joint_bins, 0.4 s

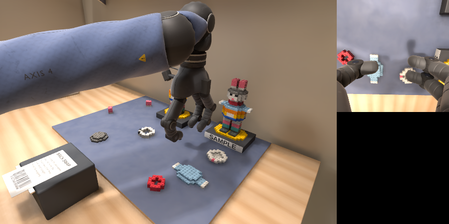R joints 20 -1 22 87 -30 -106 9, 778 -383 88, 1 0 -100, 100 -3 1, 50, tips 0 -37 160, 15 35 161, -15 35 161. Torso joints 926. Base. Camera 417 -638 356, 67 60 -43, 68 -74 2

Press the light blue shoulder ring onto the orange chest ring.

115 132 141 128 126 137 119 84 128 128 128 128 128 128 128 128 128 128 128 128 128
